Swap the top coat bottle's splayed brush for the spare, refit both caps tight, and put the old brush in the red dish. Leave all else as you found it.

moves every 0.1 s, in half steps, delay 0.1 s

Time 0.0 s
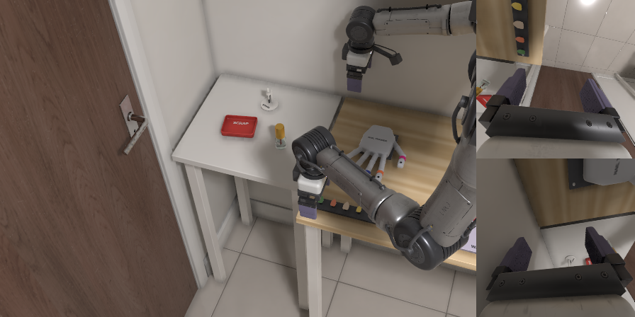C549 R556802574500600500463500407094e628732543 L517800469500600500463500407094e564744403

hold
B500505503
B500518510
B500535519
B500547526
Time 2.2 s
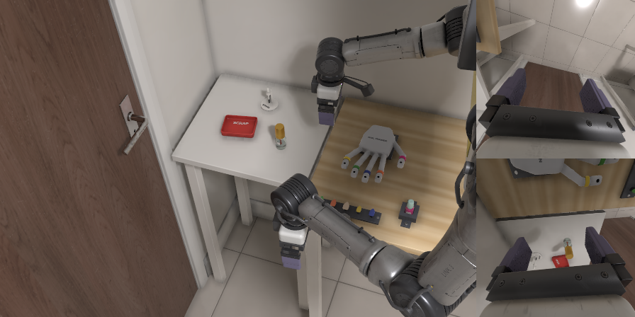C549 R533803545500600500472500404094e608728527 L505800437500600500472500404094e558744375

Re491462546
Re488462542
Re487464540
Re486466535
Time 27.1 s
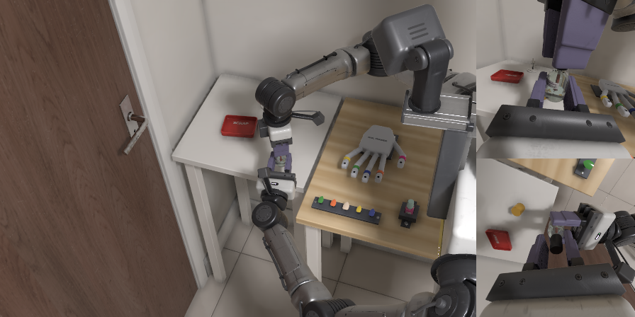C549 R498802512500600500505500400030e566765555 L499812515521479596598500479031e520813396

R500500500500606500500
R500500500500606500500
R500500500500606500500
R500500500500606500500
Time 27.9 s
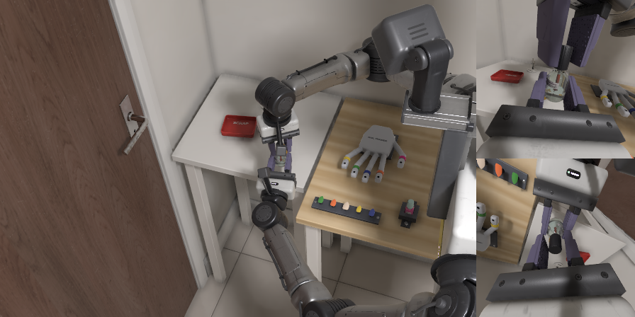C549 R498802512500600500402500479030e566769554 L499812515521479596598500479031e520813396

R500500500500500500470
hold
hold
hold
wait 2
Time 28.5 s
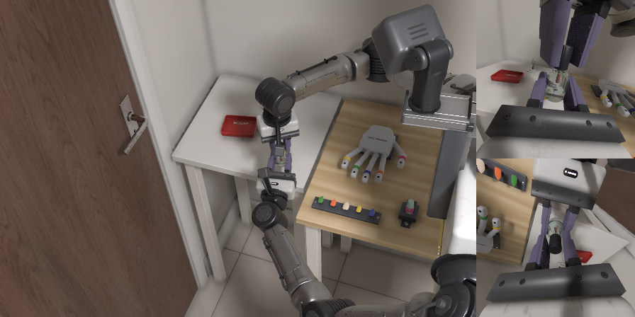C549 R498802512500600500402500481020e566769554 L499812515521479596598500479031e520813396

hold
hold
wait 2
R500500500499472502500
R500498500499444502500
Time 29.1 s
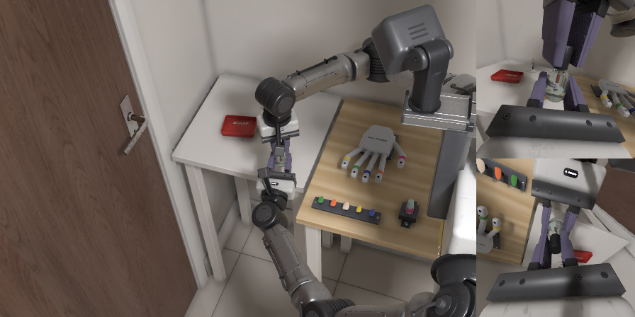C549 R498802512500600500402500479019e566769554 L499812515521479596598500479031e520813396

R500498500500418500500
R498498499500404500500e499484504
R500498500500396500500
R500498500500394500500
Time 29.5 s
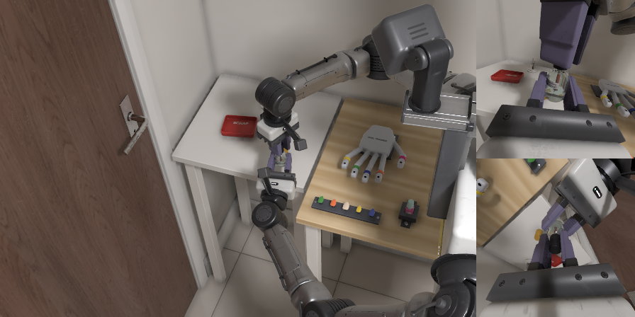C549 R498802512500600500432500427019e566768555 L499811515521479596598500479031e520813396

R500498500500392500500
R500498500500394500500
R500498500500394500500
R499496502500394500500
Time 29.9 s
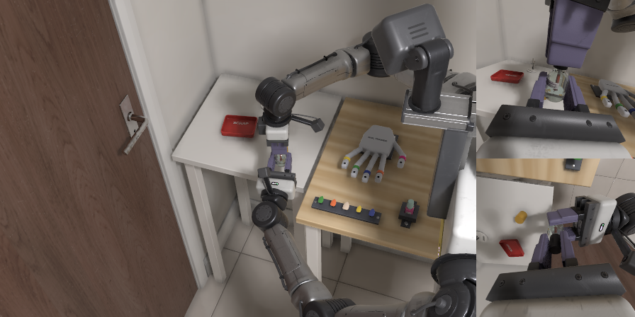C549 R498802512500600500501500400019e566766555 L499811515521479596598500479031e520813396

R500496500500392500500
R500496500500394500500e499484504
R500498500500394500500
R499496502501394498500
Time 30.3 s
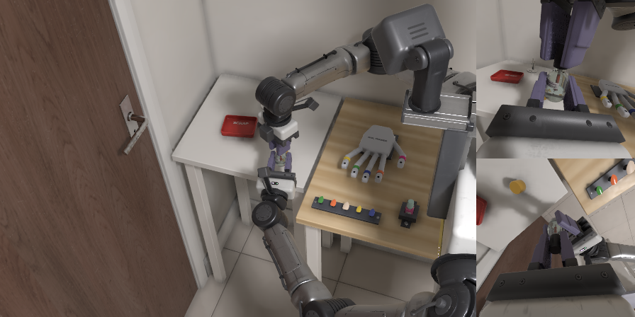C549 R498802512500600500570500429019e566764556 L499811515521479596598500479031e520813396

R499496502500392500500
R499496502500394500500
R500496500502394501500
R500496500502394501500
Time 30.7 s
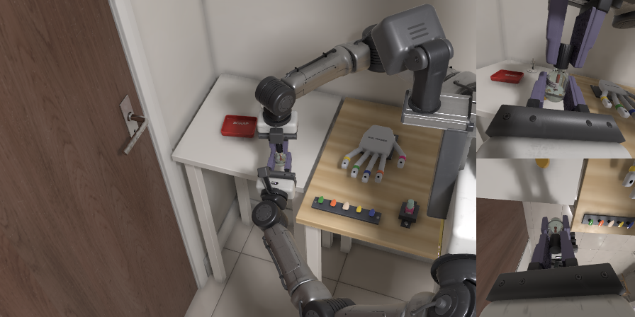C549 R498801512500600499600500497019e566762556 L499811515520479596598500479031e520813396

R499496502502394501500
R499496502500394500500e500482504
R499496502500392500500
R499494502502394501500
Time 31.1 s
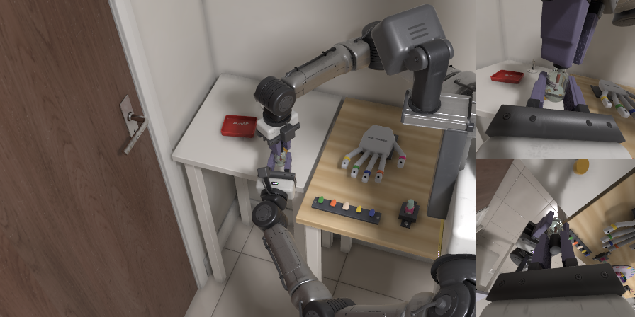C549 R498801512500600499574500567019e566760557 L499811515520479596598500479031e520813396

R499496502502394501500
R499496502502400501500
R499496502500436500500
R500498500500474500500
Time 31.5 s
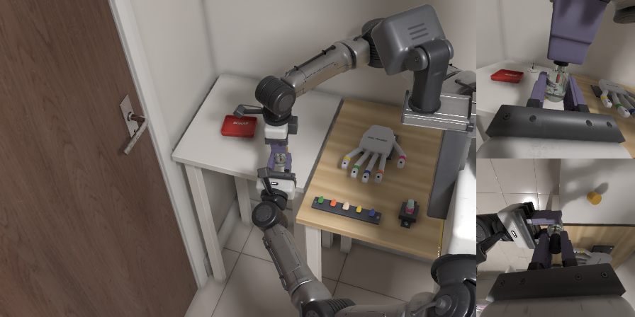C549 R498801512500600500511500599019e566758557 L499812515520480596598500479031e520813396

hold
hold
R500478500
R498460506
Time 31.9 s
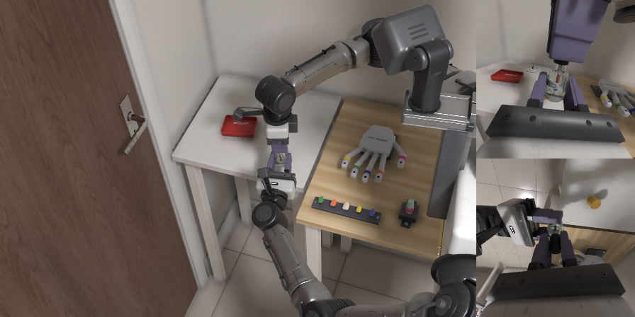C549 R498800512500600500506500600019e566758557 L499812515521480596598500479031e520813396

R491462524
R484484547
R478510567
R475536576
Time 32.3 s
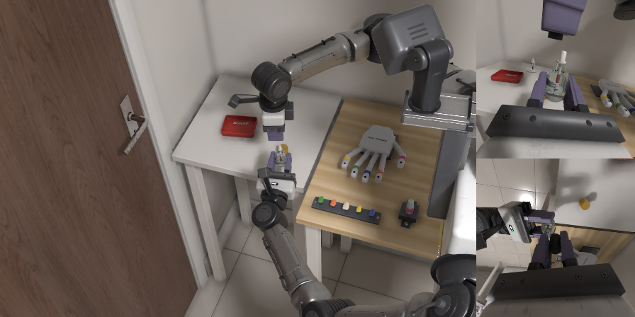C549 R495794519500600500507500600019e566756558 L499812515521479596598500479031e520813396

R473558573
R477572564
R483586549
R487592538
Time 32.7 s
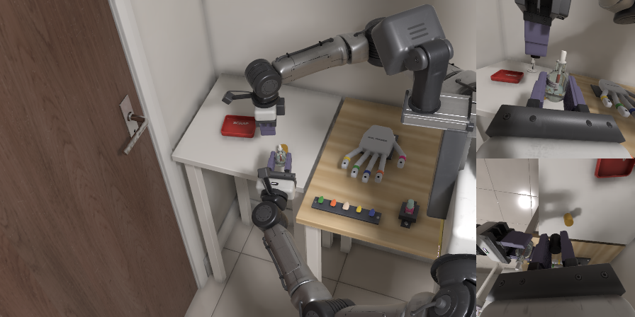C549 R490807533500600500507500600019e568759558 L499812515521479596598500479031e520813396

R492596527e495528491
R493598519
R496594511
R498586506
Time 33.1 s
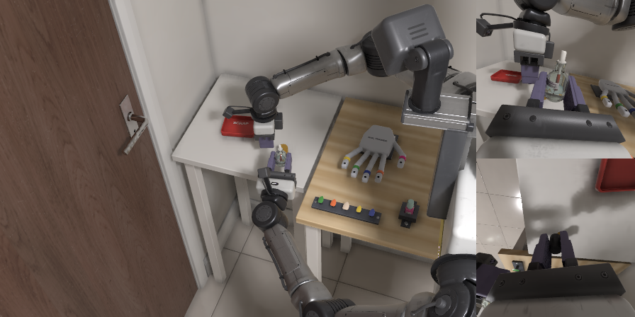C549 R489827538500600500507500600019e567765556 L499812515521479596598500479031e520813396

R500562500
R500538500
R499520502
R500510500500500500510
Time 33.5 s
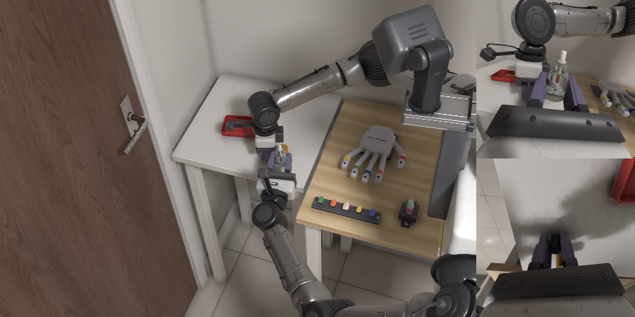C549 R488838539500600500507500600019e566771554 L499812515521479596598500479031e520813396

R500504500500500500509
hold
hold
hold
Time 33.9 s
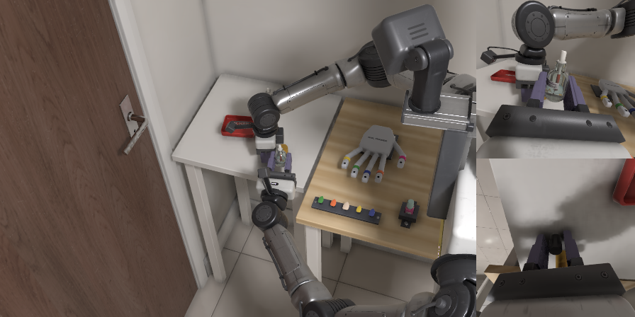C549 R489839539500600500507500600028e566772553 L499812515521479596598500479031e520813396

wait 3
R500494500500500500506
R500482500
R501454498
R501426496
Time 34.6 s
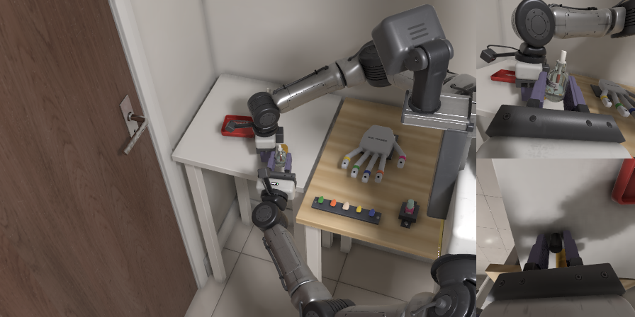C549 R489838539500600500507500600028e566771554 L499812515521479596598500479031e520813396

R503408493500500500492
R504402484
R508402475
R511406468e505462510
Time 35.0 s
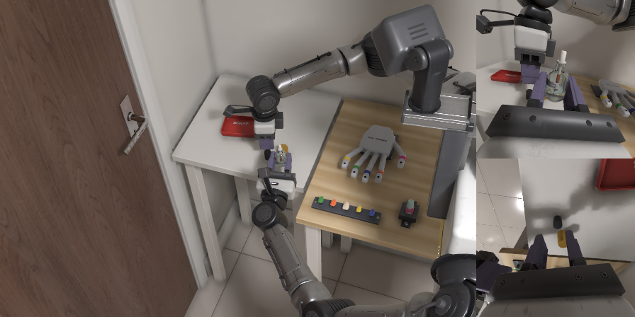C549 R489820537500600500507500600033e568765556 L499812515521479596598500479031e520813396

R515414456e499460508
R519422445e496468505
R525436430
R526452422
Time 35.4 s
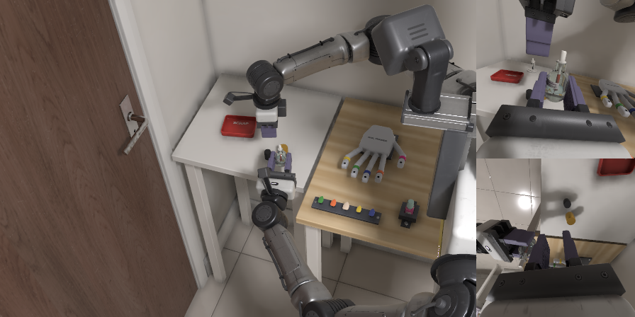C549 R492802528500600500507500600026e568757558 L499812515521479596598500479031e520813396

R524478428
R520500439
R512520464
R505530487498500499491
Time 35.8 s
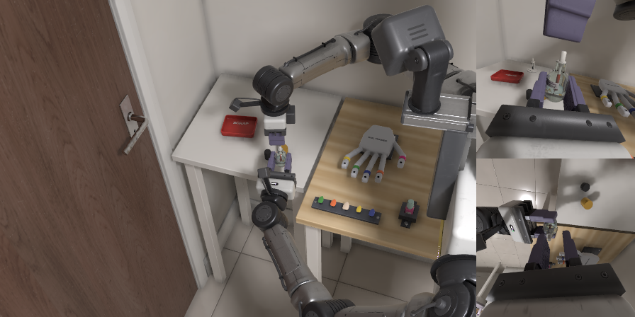C549 R497796514500600500507500600026e566756557 L499812515521479596598500479031e520813396

R500526500
R499518502
hold
hold
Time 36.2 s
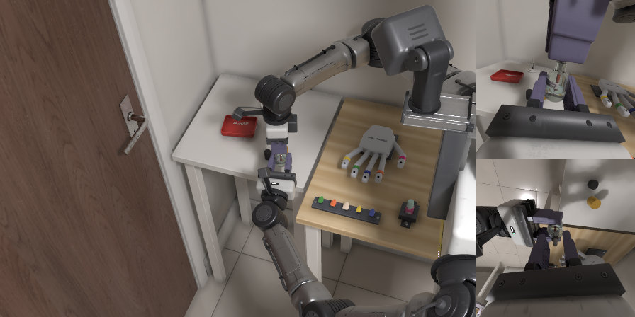C549 R498801512500600500507500600026e566759557 L499812515521479596598500479031e520813396

hold
R500500500502500501483
hold
R500500500500500500500
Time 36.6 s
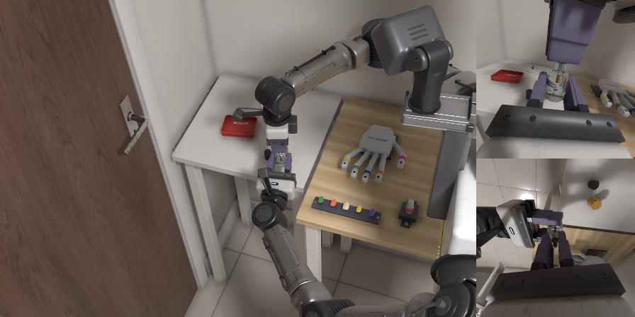C549 R498801512500600500507500600008e566759557 L499812515521479596598500479031e520813396

hold
hold
hold
hold
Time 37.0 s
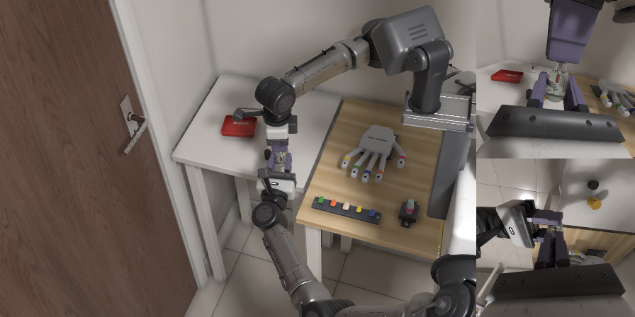C549 R498801512500600500507500600006e566759557 L499812515521479596598500479031e520813396

hold
hold
R500478500
R500456500
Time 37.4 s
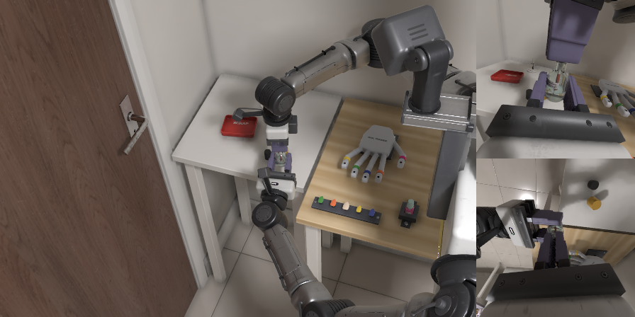C549 R498801512500600500507500600006e566759557 L499812515521479596598500479031e520813396

R500436500
R498430506502502501500
R489448523505506509500
R476474544511512517500
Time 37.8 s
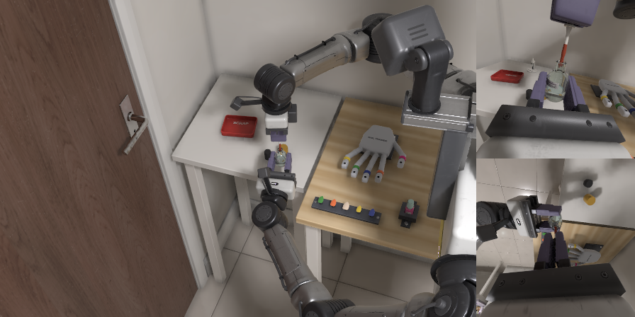C549 R498790512499600500507500600006e565754557 L499812515521479596598500479031e520813396

R468492565515516527500
R462498575519520533500
R460506579518520535500
R460512579517520534500
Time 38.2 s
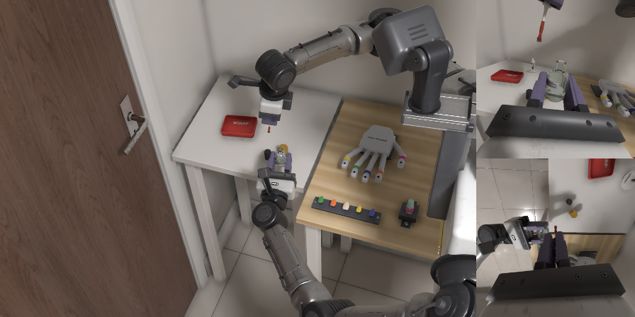C549 R492786524483598511519492598006e570753559 L499812515521479596598500479031e520813396

R460516579516520536500
R460520579516518536500e529506509
R463526578513518537500
R464532576511518537500
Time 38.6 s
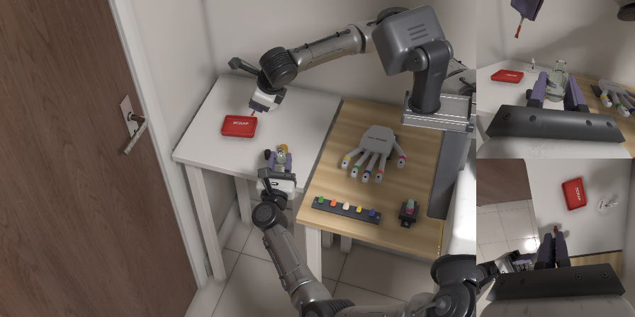C549 R483789541462589526535488593006e575754561 L499812515521479596598500479031e520813396

R465542572511516537500
R465548568510514536500
R466558564508512535500
R470568559507510533500
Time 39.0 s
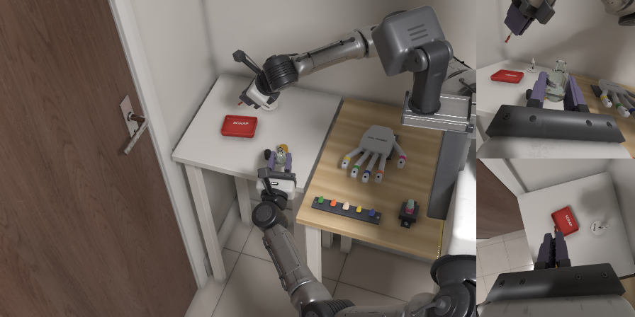C549 R476797556445574538548492587006e580759562 L499812515521479596598500479031e520813396

R477582549507508526500
R480590540505508521500
R486596525502506516500
R493590512501502509500
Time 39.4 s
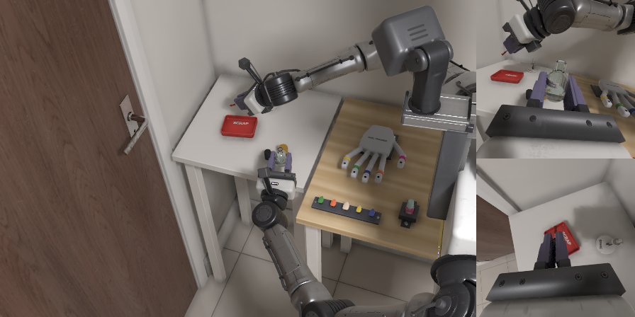C549 R470812567434561545555498584006e580768560 L499812515521479596598500479031e520813396

R499564504500500504500
R499532502
R500512500
hold
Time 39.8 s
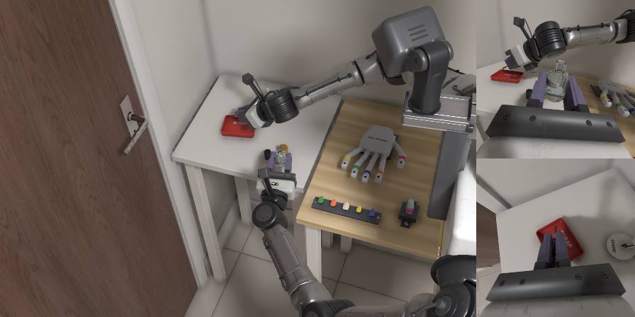C549 R469826569432557546556500583006e578775557 L499812515521479596598500479031e520813396

hold
R500500500
R500502500
R500516500
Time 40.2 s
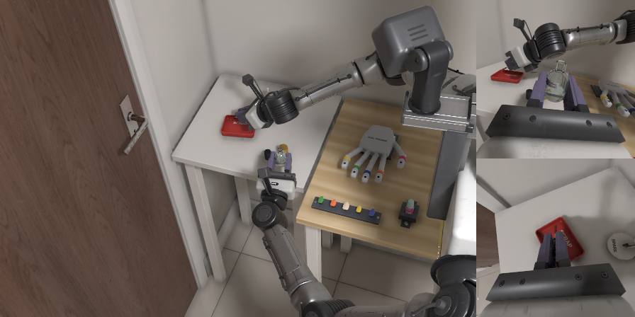C549 R469826569432557546556500583006e578775557 L499812515521479596598500479031e520813396

R500530500
R500530500
R500522500500500500514
R500510500
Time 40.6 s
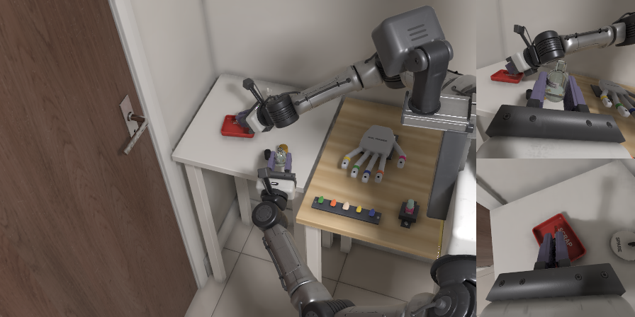C549 R469831569432557546556500583006e578777556 L499812515521479596598500479031e520813396

hold
hold
hold
hold
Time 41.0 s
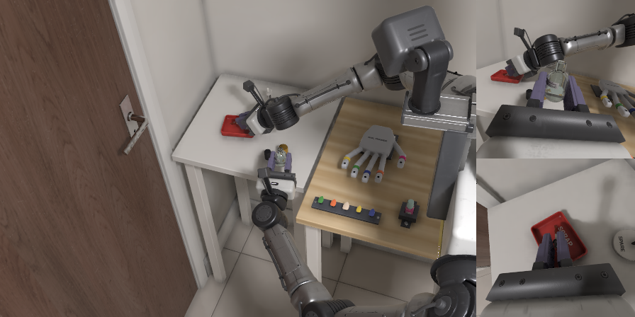C549 R469832569432557545556500583014e577778556 L499812515521479596598500479031e520813396

hold
hold
hold
R500488500500500500510
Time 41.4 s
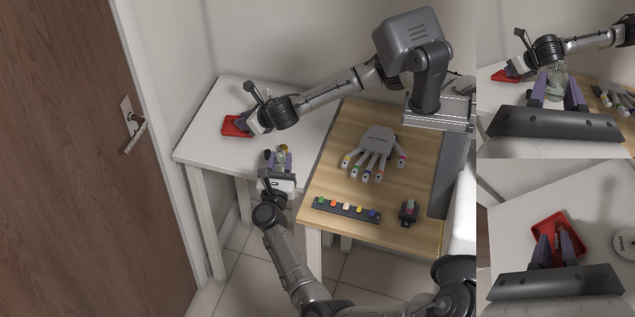C549 R469832569432557545556500583020e577778556 L499812515521479596598500479031e520813396

R501472503499502497500
R508452512492504493500
R517442524482506485500
R527450536471508476500
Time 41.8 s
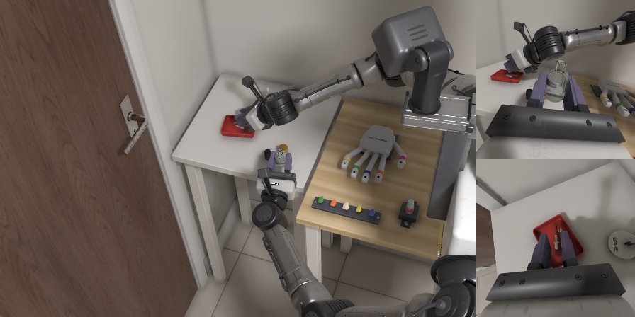C549 R470827570434560545557501582020e578774557 L499812515521479596598500479031e520813396

R533466543465512469500
R536480544463514464500
R537488542461514463500
R539492543463516462500
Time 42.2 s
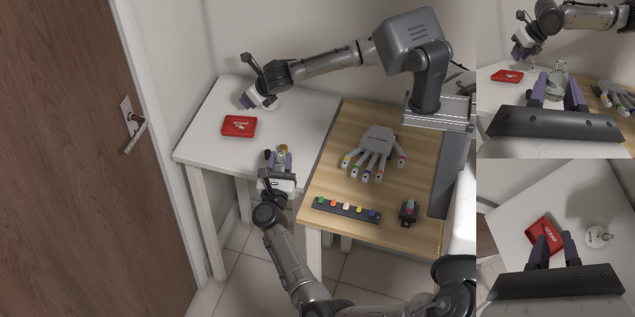C549 R477819578452581534564506577030e579765560 L499812515521479596598500479031e520813396

R538496545465518463500
R539500543466518461500
R539504543468518462500
R533508537473516464500
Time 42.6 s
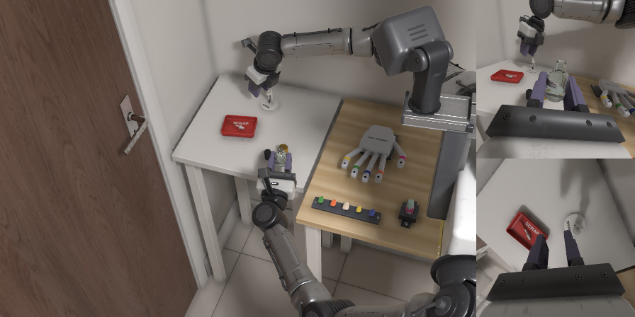C549 R485818588479597515574506567030e572762559 L499812515521479596598500479031e520813396

R525512529479512470500
R516514515489508483500
R507512505496504494500
R504508501
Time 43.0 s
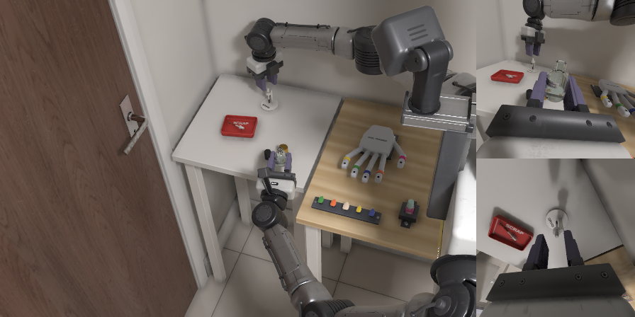C549 R490820593499600500581500559030e561762554 L498812515521479596598500479031e520813396

hold
hold
hold
R501512498
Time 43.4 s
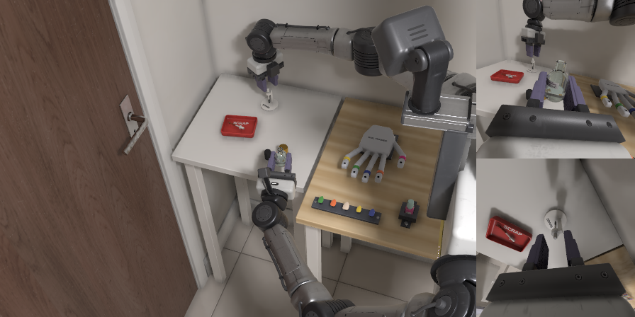C549 R490821594500600500581500559030e561762554 L499812515521479596598500479031e520813396

R503524499500500500487
R503526499
R500520500
hold
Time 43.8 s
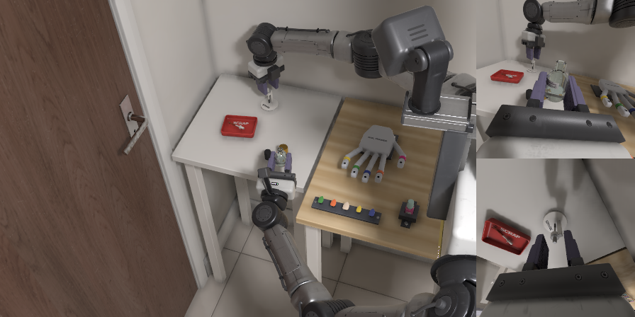C549 R491824593500600500581500559030e560764553 L499812515521479596598500479031e520813396

R500504500
hold
R500500500502500501483
hold
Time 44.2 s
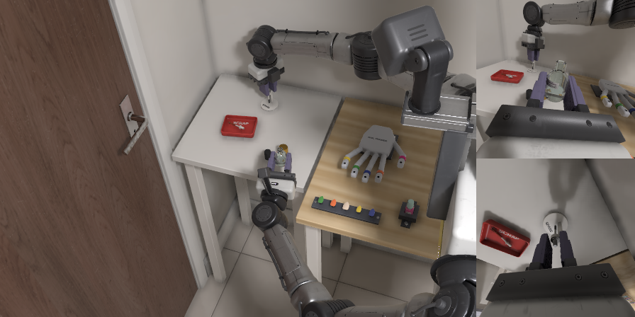C549 R491826593500600500581500559017e560764553 L499812515521479596598500479031e520813396

hold
hold
hold
hold
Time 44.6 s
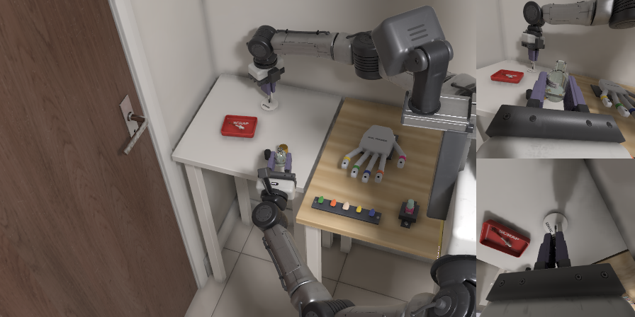C549 R491826593500600500581500559006e560764553 L499812515521479596598500479031e520813396

R500478500
R500456500
R499434502e512462513
R500426500499498497500
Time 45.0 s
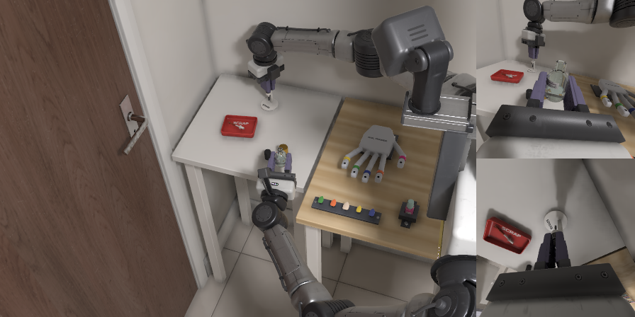C549 R491821593499600500581500559006e562763554 L499812515521479596598500479031e520813396

R501416487498496499500
R503416469500490500500
R508422447500484500500
R507434428498478499500
